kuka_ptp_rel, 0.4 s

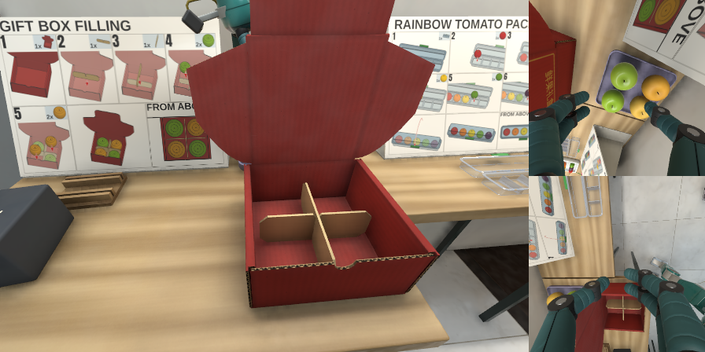R joints 92 64 -65 101 94 -90 -146, 496 -187 254, 9 5 -99, -90 -42 -10, 20, tips 0 -19 146, 12 18 147, -12 18 147. L joints 84 57 -67 84 -90 75 87, 571 182 166, 13 -20 -97, 74 67 -4, 77, tips 0 48 145, 12 -46 147, -12 -46 146. Torso joints 469. Base. Head 20 37. Camera 189 30 273, 75 27 -61, 34 -94 0

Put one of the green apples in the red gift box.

R: PTP_REL {A1 0.00, A2 0.02, A3 0.00, A4 0.05, A5 0.00, A6 0.00, A7 0.03}
R: GRIP(20.0)
L: PTP_REL {A1 -3.89, A2 -2.03, A3 -1.86, A4 -0.73, A5 -5.59, A6 -5.90, A7 10.32}
L: GRIP(77.0)
